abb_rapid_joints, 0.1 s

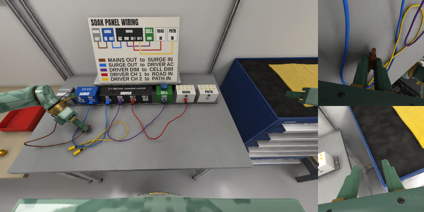R joints 93 104 -98 129 61 -54 -112, 426 -488 235, 74 -15 -65, -19 -98 0, 40. L joints 80 60 -110 76 -74 80 -54, 408 348 30, -24 -52 -82, -42 -70 57, 12. Torso joints 393. Base. Head 0 52. Camera 123 0 563, 62 0 -79, 0 -100 0
T_ROB_R: MoveAbsJ [93.1,104.2,-97.6,128.8,60.9,-54.0,-111.8], vmax, fine, tool0;
T_ROB_R: g_MoveTo 39.9;
T_ROB_L: MoveAbsJ [80.1,60.3,-109.9,76.2,-74.3,79.8,-54.0], vmax, fine, tool0;
T_ROB_L: g_MoveTo 11.9;
Set_torso [392.9];
Set_base [0.0,0.0,0.0];
Set_head [0.0,52.0];

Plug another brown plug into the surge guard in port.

T_ROB_L: MoveAbsJ [74.5,59.2,-106.6,69.1,-64.5,82.5,-56.5], vmax, fine, tool0;
T_ROB_L: g_MoveTo 0.0;
